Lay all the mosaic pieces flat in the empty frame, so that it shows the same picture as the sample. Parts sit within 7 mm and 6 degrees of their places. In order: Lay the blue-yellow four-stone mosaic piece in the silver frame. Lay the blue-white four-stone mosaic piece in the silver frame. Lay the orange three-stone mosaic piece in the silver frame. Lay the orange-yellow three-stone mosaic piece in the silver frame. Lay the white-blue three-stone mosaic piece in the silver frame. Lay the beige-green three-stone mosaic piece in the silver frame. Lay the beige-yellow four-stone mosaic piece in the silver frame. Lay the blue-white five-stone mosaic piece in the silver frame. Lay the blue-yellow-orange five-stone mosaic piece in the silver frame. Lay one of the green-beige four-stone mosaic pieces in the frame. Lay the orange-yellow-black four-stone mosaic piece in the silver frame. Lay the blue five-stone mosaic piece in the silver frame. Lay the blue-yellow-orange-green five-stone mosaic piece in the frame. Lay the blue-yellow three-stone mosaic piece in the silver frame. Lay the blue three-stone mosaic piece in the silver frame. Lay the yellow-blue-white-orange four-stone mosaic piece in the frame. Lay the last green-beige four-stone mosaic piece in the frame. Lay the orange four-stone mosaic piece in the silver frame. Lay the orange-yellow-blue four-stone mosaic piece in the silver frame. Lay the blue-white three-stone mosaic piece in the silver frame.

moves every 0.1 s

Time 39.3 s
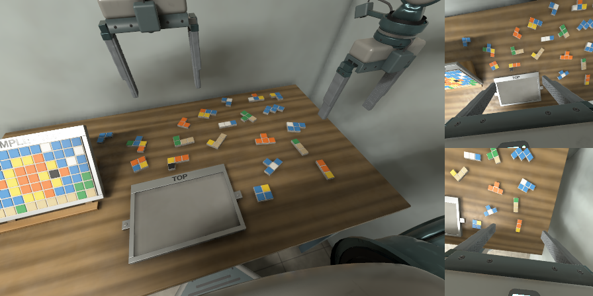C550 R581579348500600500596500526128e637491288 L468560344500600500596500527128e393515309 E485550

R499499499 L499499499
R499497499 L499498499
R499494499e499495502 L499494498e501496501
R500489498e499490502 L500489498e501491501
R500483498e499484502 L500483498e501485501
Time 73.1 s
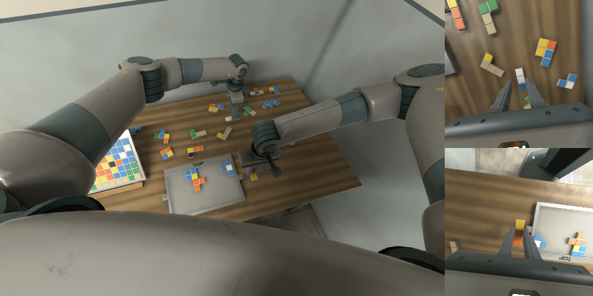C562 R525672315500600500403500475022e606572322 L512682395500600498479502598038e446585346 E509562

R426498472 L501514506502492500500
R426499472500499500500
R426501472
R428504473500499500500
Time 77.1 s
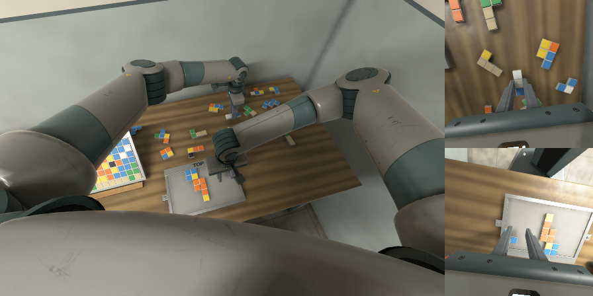C562 R502675312500600500404500471037e580580329 L512684395500600500473500596022e448587346 E509562

R563495536 L474471467
R562496537500498499500 L462477453
R565497539 L454483442
R570498541500498499500 L449490436
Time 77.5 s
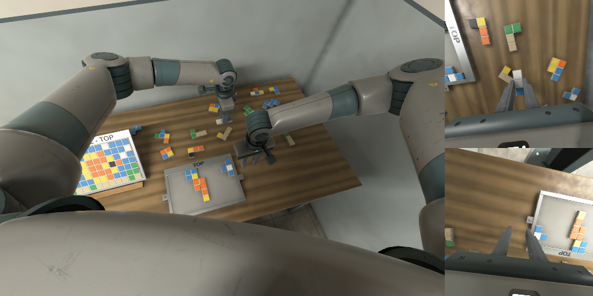C562 R529674328500600500405500468037e602571325 L499675378500600501473499596022e427582347 E509562

R572499541500498500500 L448494433
R572499542 L447496432
R572500542501498500500 L447497432e440498479
R571501542 L447498432e443498476
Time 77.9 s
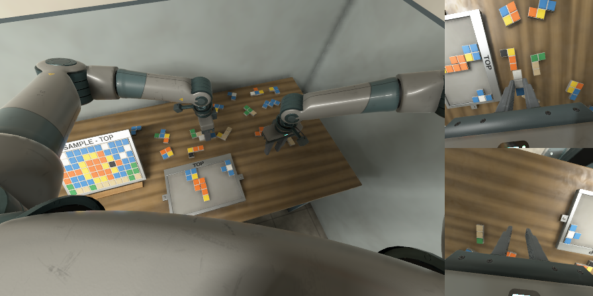C562 R554674343500600500406500466037e620564316 L480673355500600501473499596022e402582340 E509562

R571503542501498499500 L447499432e445499473
R566510539 L447501432e447500470
R558519533500498500500 L447503432
R541524523 L451508437
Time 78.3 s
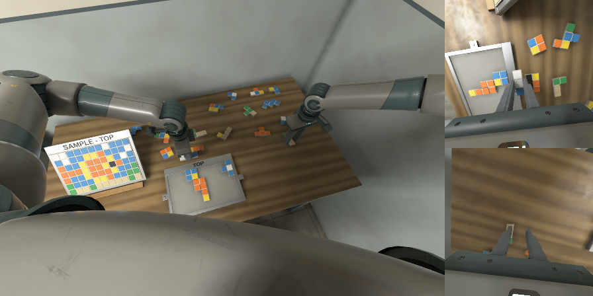C562 R577679357500600499407499464037e629562310 L461674331500600500473500596022e383582330 E509562

R523524513 L456515444
R509518505501499499500 L468520459
L481522475
L492516489500500500500
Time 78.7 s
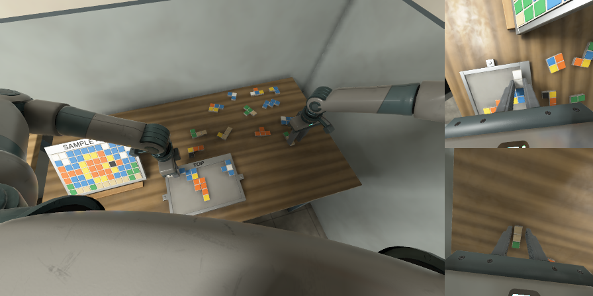C561 R581684360500600499407500463037e629567310 L451681318500600500473500596022e372585319 E509562

L498509496
R500500499
hold
hold
hold
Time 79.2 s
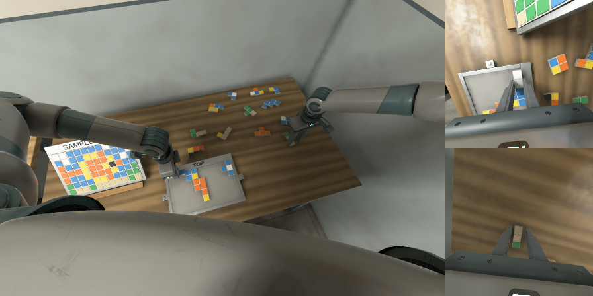C562 R581685360500600500407500463037e628567309 L451682318500600500473500596022e371586318 E509562

R500502500 L500500498
R500505501 L500501497500499500500
R499509501 L500505497
R499511501e493507504 L500508498e503502502
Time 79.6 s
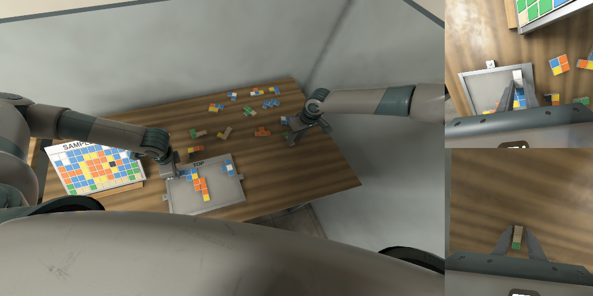C562 R581686360500600500407500463037e627568310 L451683317500600500473500596022e371587318 E509562

R500510500e494507503 L500510499
R500507500e495504503 L499509500
L499506500
R500501499501500500462 L500502500500500500510
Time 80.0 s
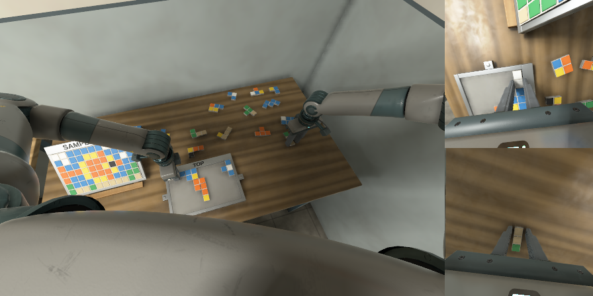C562 R580689360500600500407500463037e626570311 L451687317500600500472500596022e372588318 E509562

L500500500500500500507
hold
hold
R500498499 L500498499
R500494499 L500494499
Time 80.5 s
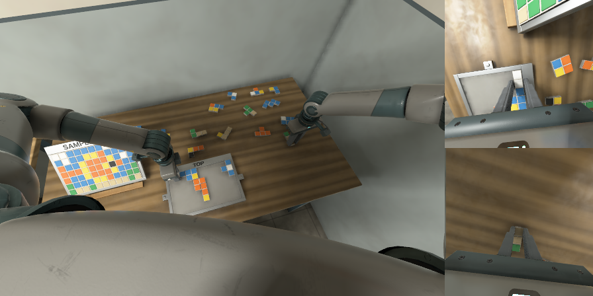C562 R581689360500600500407500464022e626569310 L451687318500600500472500596029e372588318 E509562

R500488499 L500488499501501500500
R499479498500504500500 L501482499501507500500
R495473495500509500500 L503479501500515500533
R481469484499517500500 L512477512500527500500
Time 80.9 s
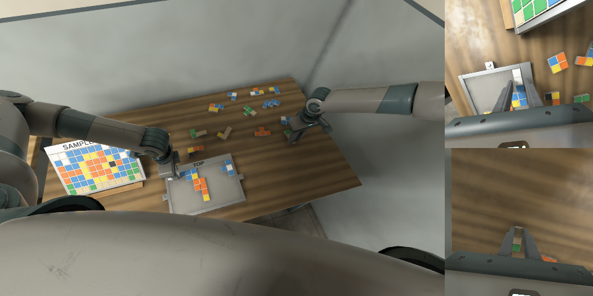C562 R580684360500600500405500468022e628566310 L451681318500600500480500598047e371585319 E509562

R465470471499524500500 L524478524500538500500e525479531
R450476459500529500500 L534483535500546501500e537478540
R443485452500531500500 L539489540500549501500e544480541
R439491449500532500500 L541494542500550501500e548481539
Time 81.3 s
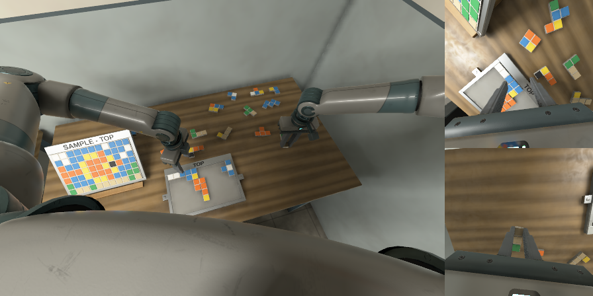C561 R567676350501600501400501495022e628563311 L459676327500600500524500597062e382578331 E509562

R438493448499532500500 L542496542500550500500e548481535
R438494448499532501500 L542497542500551500500
R438495448500533501500 L542498542500551500500
R438497448500533500500 L542499542501551499500
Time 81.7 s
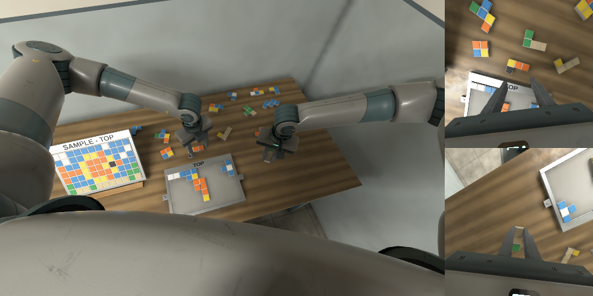C562 R543673329500600500408500538022e619571316 L476675344499600499581501559062e399572342 E509562

R438498449500533500500 L542500543501550499500
R438498449500532500500 L541503543501550500500
R438499449500532500500 L540506541501550500500
R438501449500532500500 L535513536501548500500
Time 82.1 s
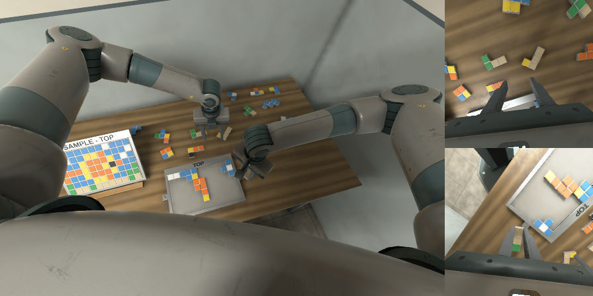C562 R521673311501600500430500571022e602585320 L491676360500600500600500501062e417569349 E509562

R439504450500532500500 L528519528501544500500
R445512454500530500500 L517521517501534500500
R454519461500528501500 L508518508501523499500
R471522474500521501500e472533486 L502511502500512500500
